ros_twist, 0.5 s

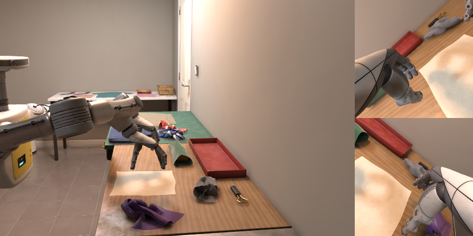R 623 -90 118, 0 0 -100, 100 0 0, 101, tips 9 -7 134, 25 110 135, 7 111 135, -11 112 131. L 622 147 121, 0 0 -100, -99 13 0, 41, tips 14 -22 134, 25 -79 135, 7 -79 135, -11 -80 131. Base. Camera 602 -1314 571, 11 97 -21, 99 -11 1

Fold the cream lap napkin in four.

right_twist: {linear: {x: -0.013, y: 0.006, z: -0.042}, angular: {x: 0.00, y: 0.00, z: 0.00}}
right_gripper: {position: 0.064}
right_thumb: {thumb_x: 0.006, thumb_y: 0.033, thumb_z: 0.000}
right_index: {index_x: 0.000, index_y: -0.035, index_z: 0.000}
right_middle: {middle_x: 0.000, middle_y: -0.035, middle_z: -0.001}
right_ring: {ring_x: 0.000, ring_y: -0.036, ring_z: 0.000}
left_twist: {linear: {x: -0.007, y: -0.022, z: -0.042}, angular: {x: 0.00, y: 0.00, z: 0.05}}
left_gripper: {position: 0.041}
left_thumb: {thumb_x: 0.000, thumb_y: 0.000, thumb_z: 0.000}
left_index: {index_x: 0.000, index_y: 0.000, index_z: 0.000}
left_middle: {middle_x: 0.000, middle_y: 0.000, middle_z: 0.000}
left_ring: {ring_x: 0.000, ring_y: 0.000, ring_z: 0.000}
cmd_vel: {linear: {x: 0.000, y: 0.000}, angular: {z: 0.000}}
